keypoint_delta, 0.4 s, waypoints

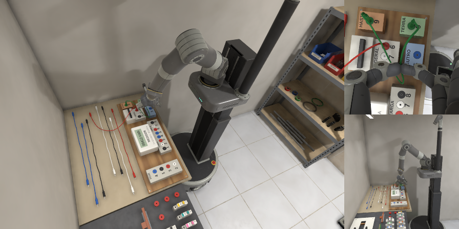R -73 966 874, -21 90 38, 88 0 48, 0, tips 0 -12 158, 30 108 171, 0 6 160, -30 97 175. Base. Camera 1952, 8 76 64, 99 -11 0

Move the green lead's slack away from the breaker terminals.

R500451518507501504508499504t500509495i500493504m500487492r500498501 B500500500
